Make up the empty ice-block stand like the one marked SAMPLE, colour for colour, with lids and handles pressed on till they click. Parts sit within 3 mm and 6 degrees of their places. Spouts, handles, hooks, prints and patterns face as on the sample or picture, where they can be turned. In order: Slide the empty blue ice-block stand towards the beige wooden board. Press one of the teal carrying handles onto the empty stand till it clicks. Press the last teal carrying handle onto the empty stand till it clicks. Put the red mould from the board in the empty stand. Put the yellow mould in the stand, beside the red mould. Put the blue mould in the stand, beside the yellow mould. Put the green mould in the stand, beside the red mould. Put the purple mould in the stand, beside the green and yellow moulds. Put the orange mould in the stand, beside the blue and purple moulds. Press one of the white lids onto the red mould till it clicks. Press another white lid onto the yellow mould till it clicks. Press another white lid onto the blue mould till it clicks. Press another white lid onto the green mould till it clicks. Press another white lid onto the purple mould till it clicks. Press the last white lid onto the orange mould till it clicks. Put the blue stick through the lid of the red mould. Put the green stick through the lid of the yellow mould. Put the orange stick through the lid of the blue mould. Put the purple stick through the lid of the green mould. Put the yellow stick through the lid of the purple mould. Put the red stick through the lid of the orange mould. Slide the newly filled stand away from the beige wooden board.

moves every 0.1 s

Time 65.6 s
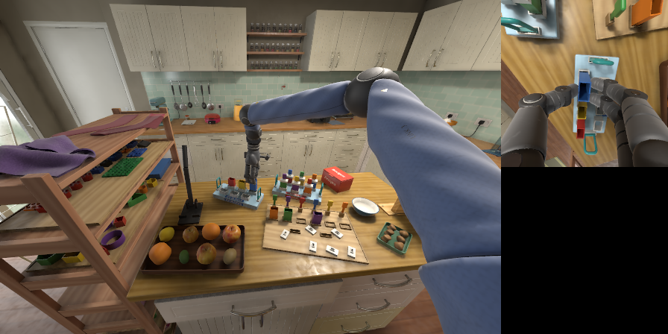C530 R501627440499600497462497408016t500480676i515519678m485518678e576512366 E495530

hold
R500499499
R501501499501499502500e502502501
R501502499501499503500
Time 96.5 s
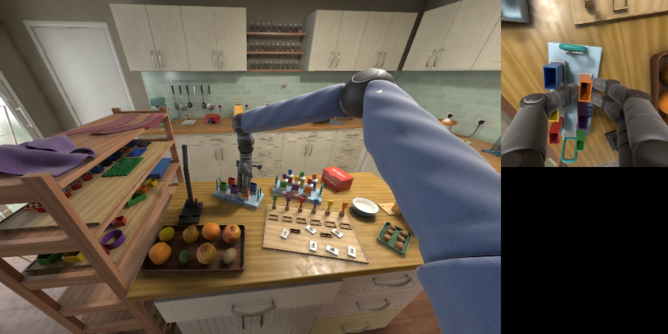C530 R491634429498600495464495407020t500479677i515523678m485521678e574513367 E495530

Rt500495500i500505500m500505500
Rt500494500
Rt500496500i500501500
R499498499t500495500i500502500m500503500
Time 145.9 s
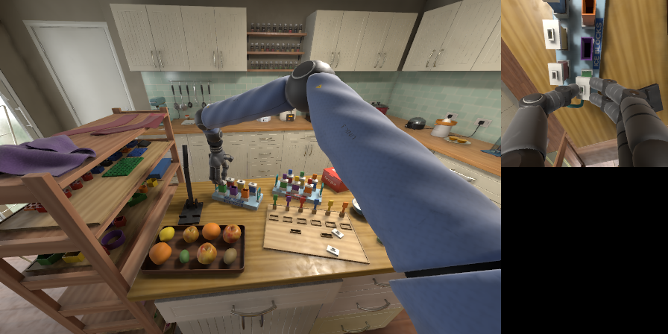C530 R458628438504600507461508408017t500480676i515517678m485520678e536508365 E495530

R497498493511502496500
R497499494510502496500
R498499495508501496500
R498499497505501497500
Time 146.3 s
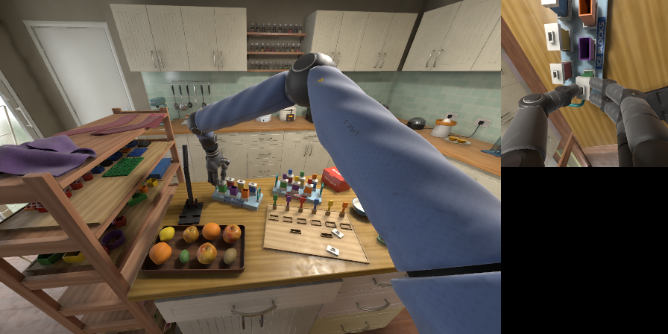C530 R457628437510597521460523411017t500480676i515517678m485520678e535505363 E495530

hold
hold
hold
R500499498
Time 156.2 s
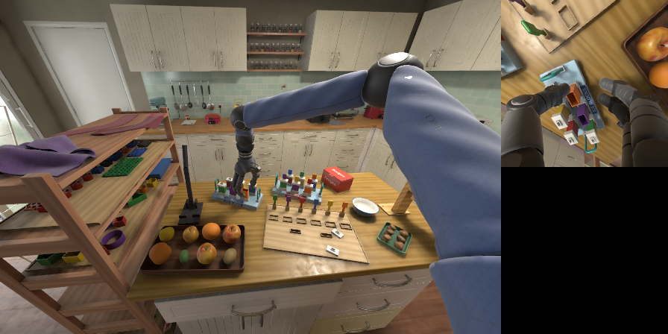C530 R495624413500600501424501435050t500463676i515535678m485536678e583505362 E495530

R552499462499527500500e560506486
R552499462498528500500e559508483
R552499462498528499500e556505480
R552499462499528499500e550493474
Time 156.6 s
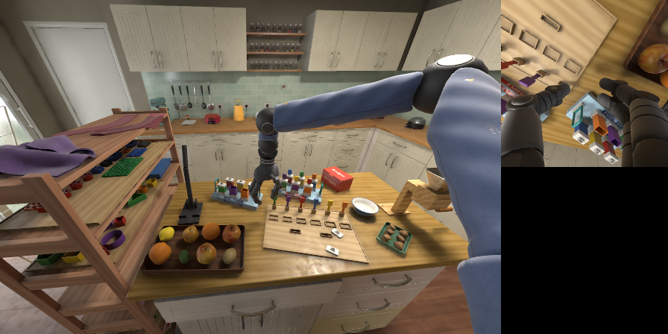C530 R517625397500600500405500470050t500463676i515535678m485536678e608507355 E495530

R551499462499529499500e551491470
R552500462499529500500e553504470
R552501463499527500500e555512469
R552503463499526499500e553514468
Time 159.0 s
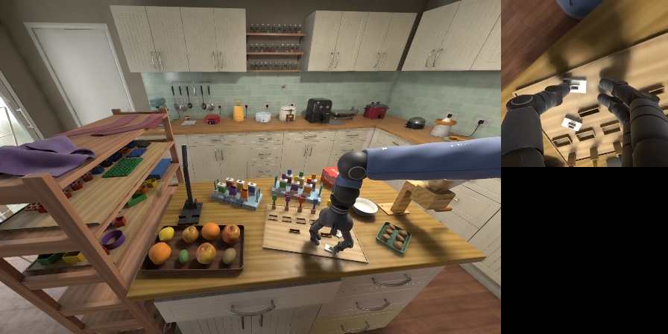C530 R574650359499600500417500556050t500463676i515535678m485536678e666529316 E495530

R490498511
R491499510e494498508
R492498508e495496506
R495493503500499500500
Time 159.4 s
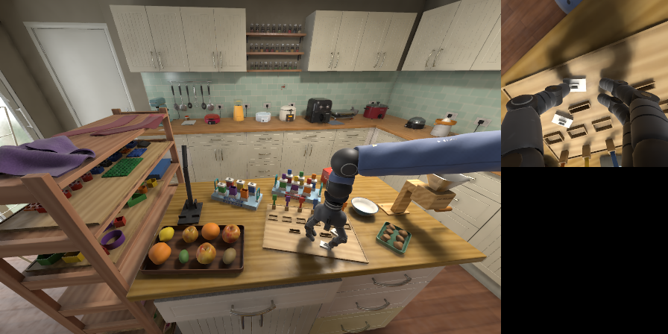C530 R571649363499600500417500555050t500463676i515535678m485536678e662527320 E495530

R498489500500496500500
R500490498501488500500
R501494497501479500500
R502497497500473501500e504501494
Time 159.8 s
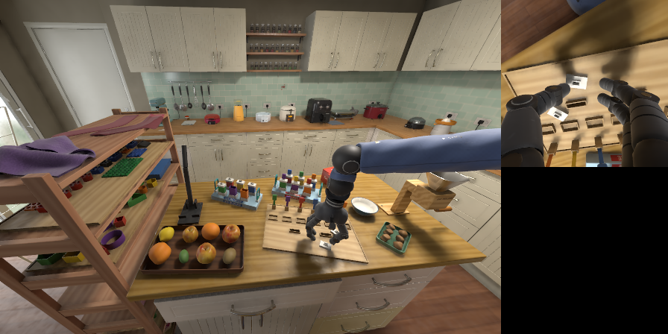C530 R571646363499600500407499536050t500463676i515535678m485536678e663526319 E495530

R502498497500471501500
R501498497500471500500
R500498497500470500500
R500498498500470500500e504500496
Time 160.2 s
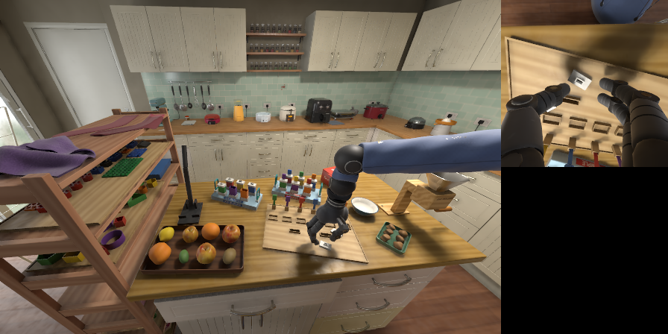C530 R572646362499600500400499493050t500463676i515535678m485536678e664526318 E495530

R501498497500470500500
R501498497500471500500e503499496
R501498498500471501500
R501498498500470501500
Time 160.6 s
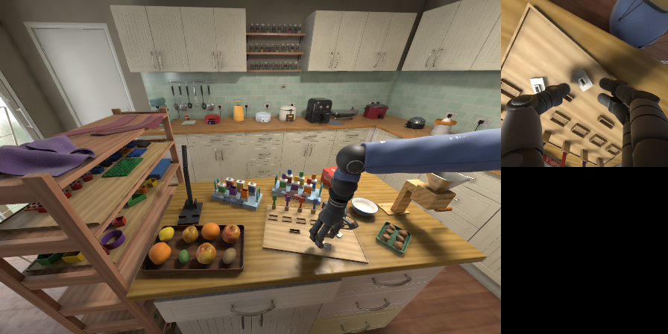C530 R573646362498600499413498451050t500463676i515535678m485536678e665525316 E495530

R501499497500470500500e503501497
R501499497500472500500
R501498497500475500500
R501499497500481500500e504501496
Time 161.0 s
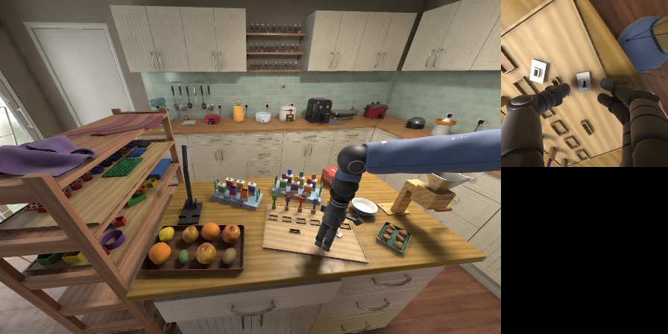C530 R574646361498600499438498421050t500463676i515535678m485536678e665525316 E495530

R501499498500488500500
R500499499500494500500
hold
hold
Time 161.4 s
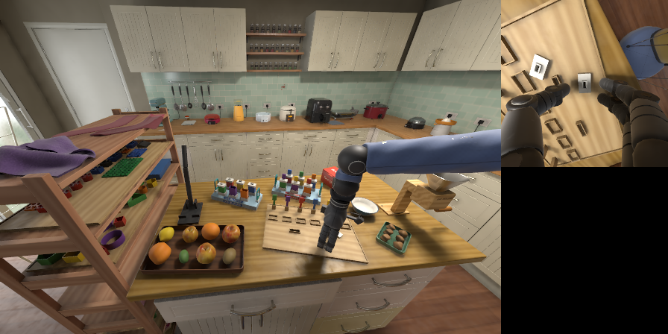C530 R574646361498600498445498417050t500463676i515535678m485536678e665525315 E495530

R499503497500495499500t500504500i500496500m500496500
R500507496501490499500i500495500m500495500
R499510497501492499500t500504500i500495500m500495500
R499510498t500504500i500495500m500495500
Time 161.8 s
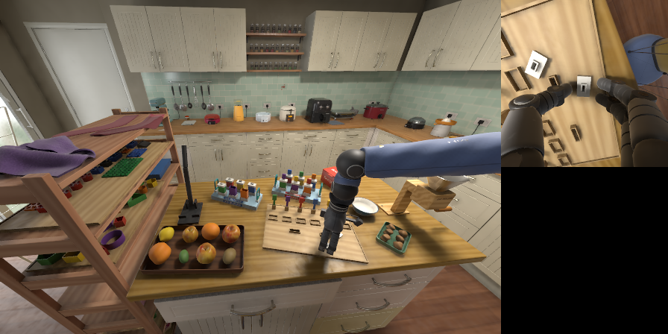C530 R574650360500600499453499412042t500467676i515531678m485531678e665526317 E495530

R499508499t500504500i500495500m500495500
R499505499t500504500i500495500m500495500
Rt500504500i500495500m500495500
Rt500504500i500495500m500495500
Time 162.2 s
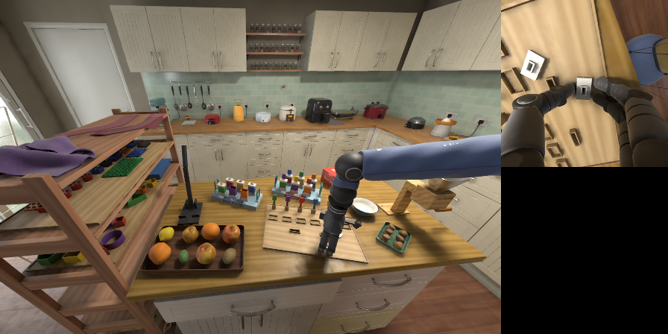C530 R574652360500600499453499412031t500472676i515525678m485525678e664527317 E495530

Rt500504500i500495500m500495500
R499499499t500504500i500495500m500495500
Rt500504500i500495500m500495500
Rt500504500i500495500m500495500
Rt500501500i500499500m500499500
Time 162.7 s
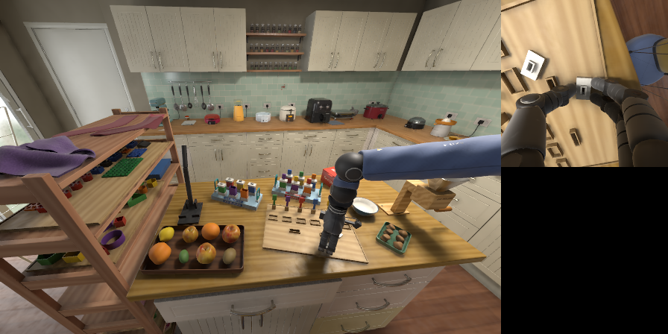C530 R574652360500600499453499412022t500475677i515520679m485520679e664527318 E495530

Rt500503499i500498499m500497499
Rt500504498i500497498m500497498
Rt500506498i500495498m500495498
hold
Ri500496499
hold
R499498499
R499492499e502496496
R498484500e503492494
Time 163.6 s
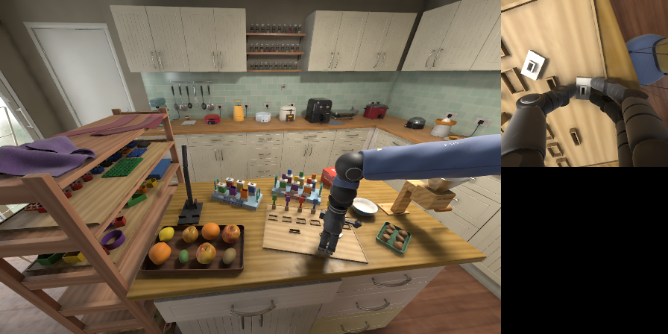C530 R574651360500600499453499412021t500476676i515519678m485520678e664526317 E495530

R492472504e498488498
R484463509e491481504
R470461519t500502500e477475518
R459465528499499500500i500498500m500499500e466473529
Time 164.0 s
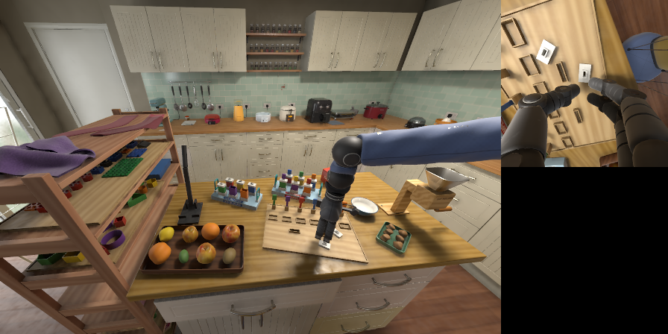C530 R568638365500600500453499412013t500481675i515516677m485516677e659518320 E495530

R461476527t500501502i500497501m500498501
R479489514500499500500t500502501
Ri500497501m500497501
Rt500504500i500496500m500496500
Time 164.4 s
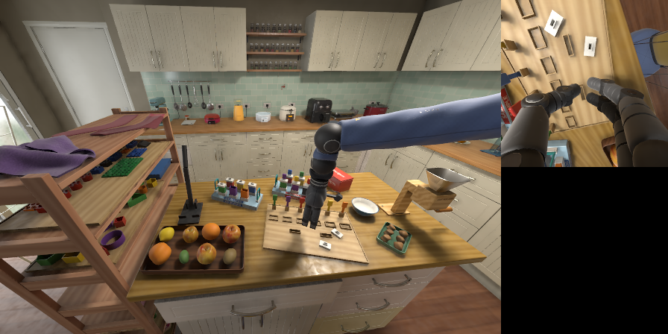C530 R559632371500600499455499411009t500482676i515513678m485514678e651512327 E495530

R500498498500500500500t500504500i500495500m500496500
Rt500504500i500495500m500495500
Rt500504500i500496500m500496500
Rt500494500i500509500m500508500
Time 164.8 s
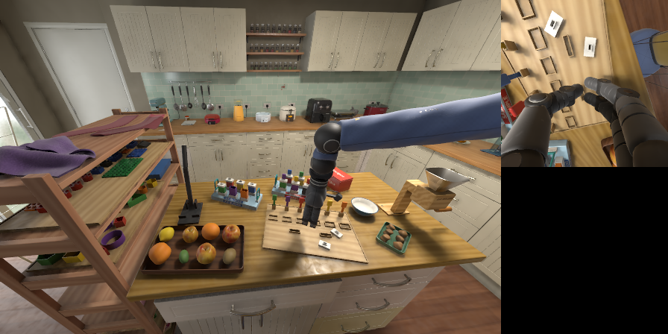C530 R558632372500600498455499411000t500487676i515508678m485509678e650512328 E495530

R502496497t500485500i500519500m500518500
R505493495t500477500i500524500m500524500
R510493491500501500500t500481500i500521500m500520500
R514495488t500489500
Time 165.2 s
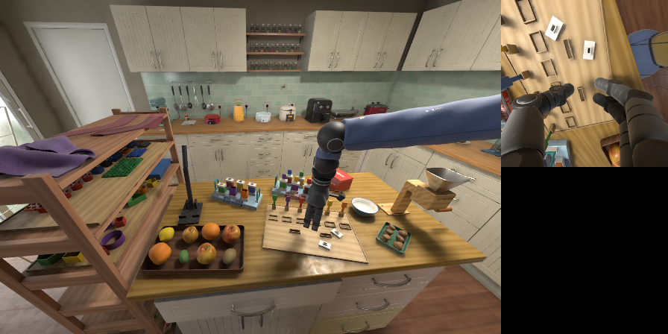C530 R561630370500600498454499411040t500467676i515529678m485530678e652512325 E495530

R518498486500501500500i500506500
R520503485500502500500
R521511484
R519517485500501499500e518515485
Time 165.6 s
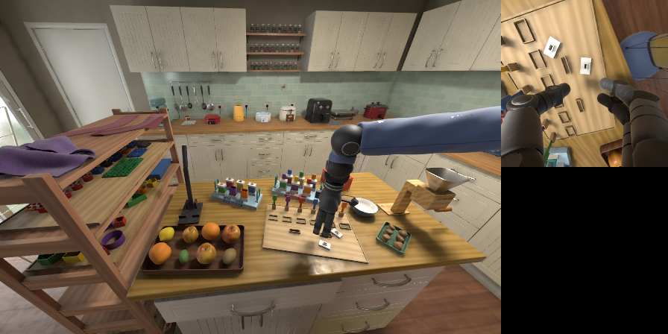C530 R569632364499600499452498412050t500463676i515535678m485535678e661517318 E495530

R514521488501501499500e512514490
R508522492e508514496
R504521495e506514499
R502518497
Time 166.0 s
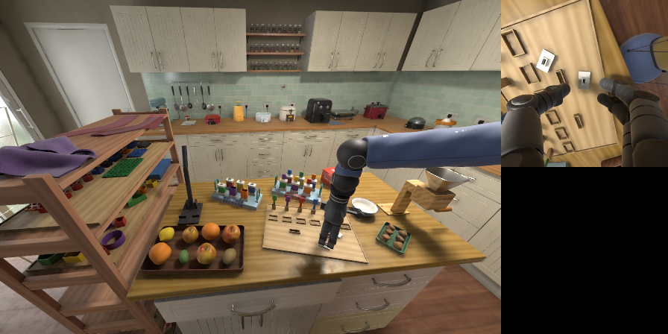C530 R574642361500600499451499413050t500463676i515535678m485535678e664522316 E495530

R501514498
R500508498500500500500
hold
hold
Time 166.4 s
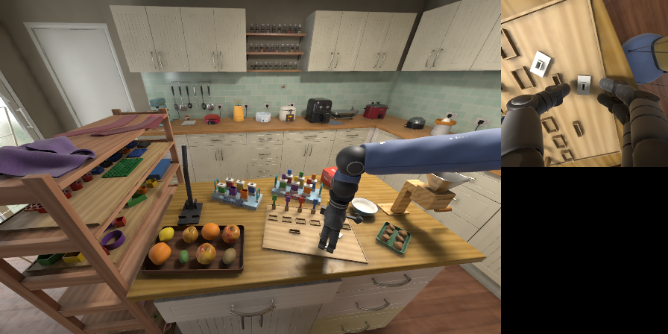C530 R574647361500600499451499413050t500463676i515535678m485535678e664524316 E495530

hold
hold
R498504500t500505500i500495500m500495500
R498508501
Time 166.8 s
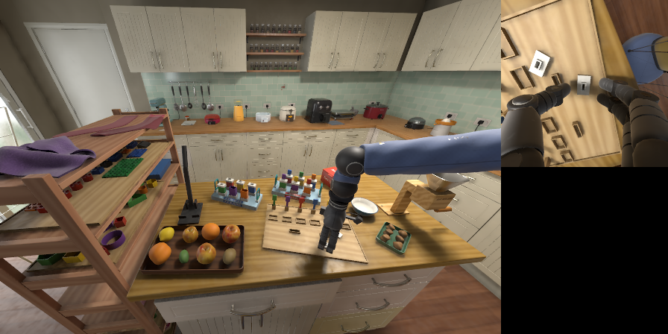C530 R574648361500600499451499413046t500465676i515533678m485533678e664525317 E495530

R498511500500501500500i500495500
R499510499t500504500i500495500m500496500
R499508498t500504500i500495500m500496500
R499505498t500504500i500495500m500496500
